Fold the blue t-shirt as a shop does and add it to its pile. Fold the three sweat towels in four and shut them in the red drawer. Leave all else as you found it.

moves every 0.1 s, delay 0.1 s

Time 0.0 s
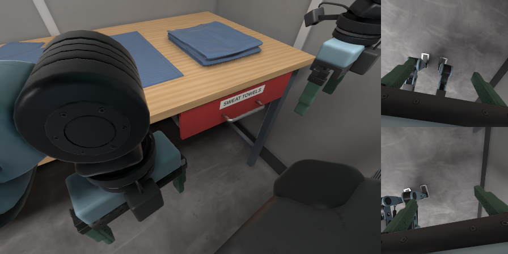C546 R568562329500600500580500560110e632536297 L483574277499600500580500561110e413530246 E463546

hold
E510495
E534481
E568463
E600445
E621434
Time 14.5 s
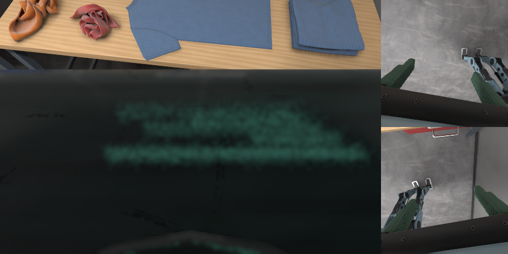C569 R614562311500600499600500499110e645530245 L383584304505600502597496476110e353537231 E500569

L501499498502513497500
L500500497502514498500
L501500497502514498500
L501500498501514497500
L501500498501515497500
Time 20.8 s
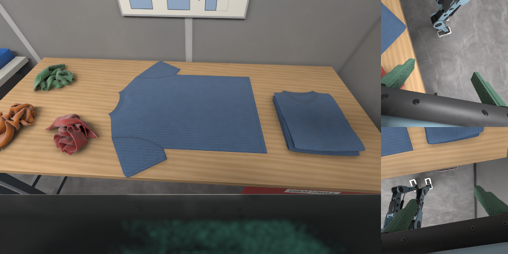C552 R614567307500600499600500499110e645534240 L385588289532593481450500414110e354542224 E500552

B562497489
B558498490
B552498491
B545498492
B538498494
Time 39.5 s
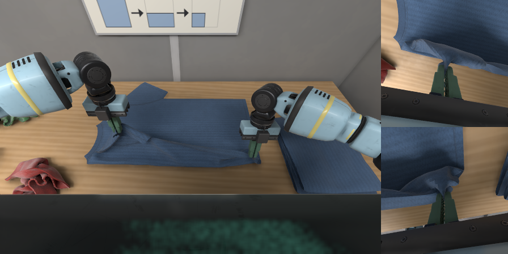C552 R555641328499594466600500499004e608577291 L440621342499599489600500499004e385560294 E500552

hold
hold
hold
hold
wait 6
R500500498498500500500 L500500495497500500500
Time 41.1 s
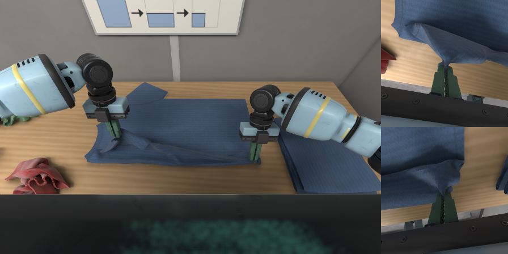C552 R555642322500589454600500499004e607579292 L440621332500595470600500499004e386561294 E500552

R500503488491500500500 L500502478486500500500
R500504489490500500500 L500503478487500500500
R500505489490500500500 L499505478487500500500e502504501
R500506489490500500500e493503503 L499506480487500500500e504504502
R500506492492500500500e494500504 L500505484489500500500
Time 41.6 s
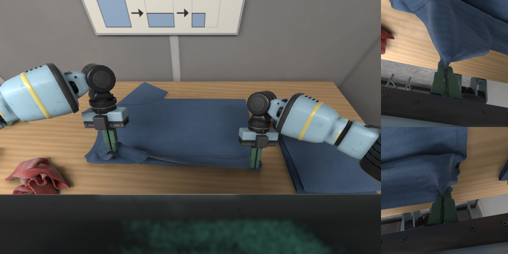C552 R555644316499579439600500499004e604581292 L439623321500585447600500499004e387563295 E500552

R500503495494500500500e495498504 L500504489492501500500
L500503494
L500501498499500500500
hold
R500501500
hold
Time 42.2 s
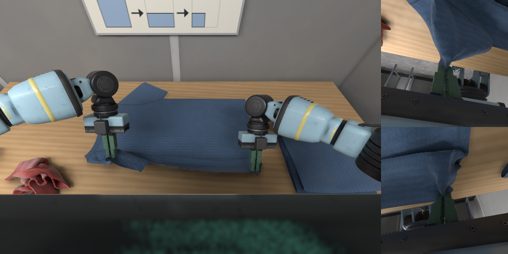C552 R555645315499577436600500499004e602581293 L439624319499582443600500499004e388565295 E500552

hold
hold
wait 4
R501499498 L500497496
R501499496 L500494491
R500498494 L500491485
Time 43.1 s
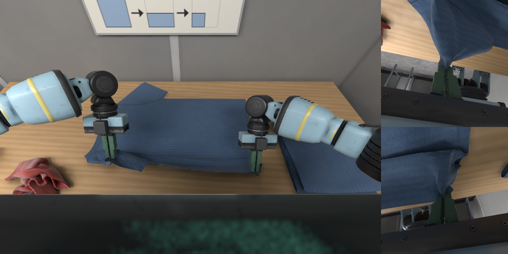C552 R555645315499577436600500499004e603581293 L439623317499582443600500499004e387564294 E500552

R500497492 L500489481
R501497492 L500488480
R501497492 L500488480499500500500
R501497492 L500489479
R500498492 L499491479
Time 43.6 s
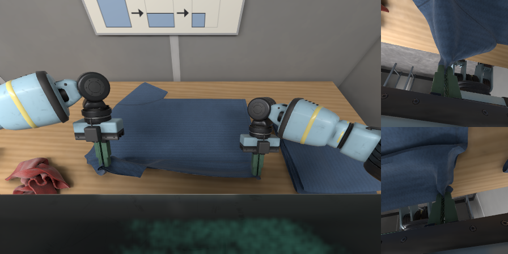C552 R556643310499577436600500499004e606581291 L439617306499582443600500499004e380562289 E500552

R500501493 L500497480
R500503493 L500503480
R501505493 L500509480
R500506494 L500511481
R500506494 L500513482
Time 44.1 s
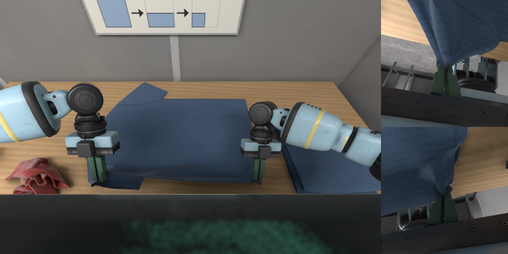C552 R556645307499577436600500499004e608582289 L439619295499582443600500498004e376564284 E500552

R500506495 L500515483
R500507496 L500518486
R500508496 L499519490e498504497
R500507497 L499517493
R500505498 L500512495
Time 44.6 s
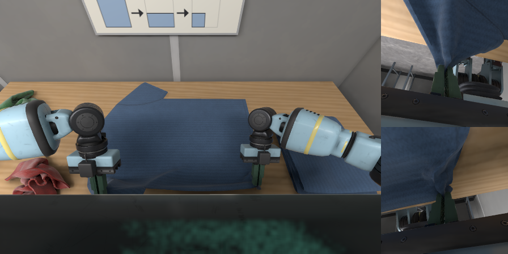C552 R556649304499577436600500499004e608583287 L439628288499582443600500498004e375566281 E500552

L500506497
hold
hold
L500500501
hold
hold
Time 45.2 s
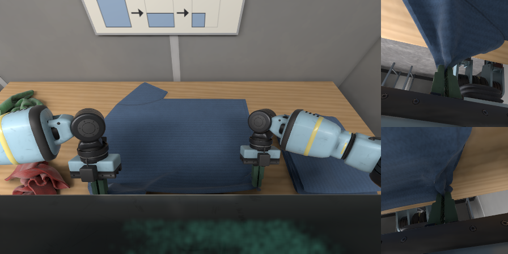C552 R556649304499577436600500499004e608583287 L439629287499582443600500499004e375567281 E500552

hold
hold
R500499503499500500500 L500498505
R500497505 L500496511499500500500
R500495508498500500500 L501494518497500500500
R500494510497500500500 L501494523497500500500
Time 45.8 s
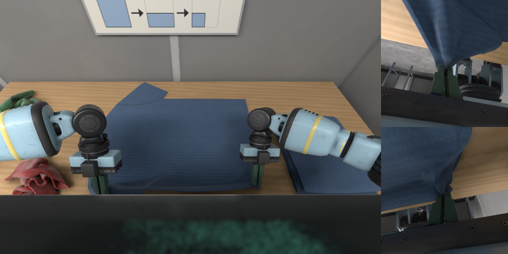C552 R556648306499576435600500499004e607583289 L439628292499581441600500499004e376567283 E500552

R500494512497500500500 L500493525497500500500
R500495512497499500500 L500492525497500500500
R500497511497499500500e489495510 L500493526497500500500
R500498511497500500500e489493510 L500494525497500500500
R500498511498500500500e489493510 L500494525497500501500
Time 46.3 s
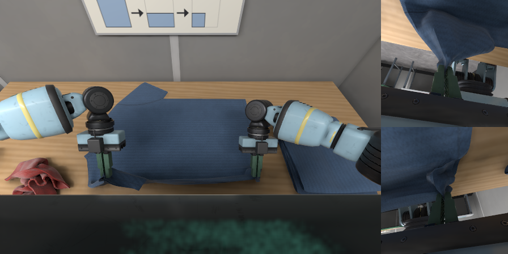C552 R556645313499571430600500499004e602581293 L439624307500577436600500499004e383567290 E500552

R500499511498500500500e489495509 L500494525497501501500e516492516
R500501512498500499500e488497508 L500497525497501500500e517489517
R500501512 L500499526e517488516
R500501512 L500501526e518490515
R500502512 L500504526e519495513
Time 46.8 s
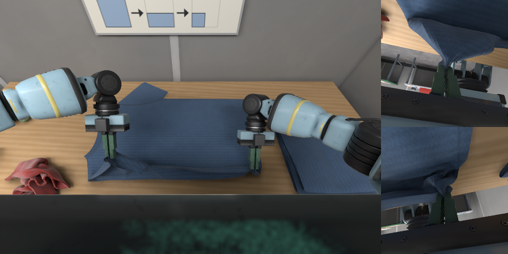C552 R556646319499570428600499499004e595580297 L440622320499574433600500498004e393562299 E500552

R500503512 L500506526e521500512
R500503512 L500507526502500501500
R500504511 L500510526504500501500
R500505509501500500500 L500513525505500500500
R500504508 L500514524506500500500
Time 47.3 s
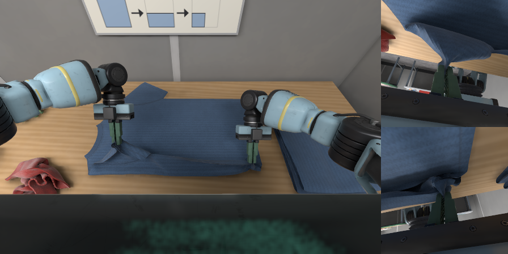C552 R556648325499570429600499499004e589580300 L440628335499578437600500499004e404563304 E500552

R500504509501500500500 L501514524507500500500
R500504508502500500500 L501516524509500500500
R500504507 L500518523511501500500
R500504507502499500500 L500520521512501500500
R500505506502499500500 L500521521512500500500
